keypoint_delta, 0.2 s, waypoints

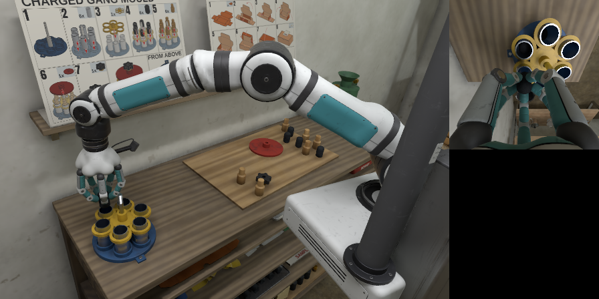R -283 584 700, 0 100 0, -25 0 -97, 24, tips 0 -19 146, 18 -6 146, 12 16 146, -12 17 146, -19 -6 147. Base. Camera 723, 4 52 86, 100 -7 0

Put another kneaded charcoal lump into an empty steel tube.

R500517501496500486503500513t500508496i487504493m492490494r508491494l513503493 B499499500
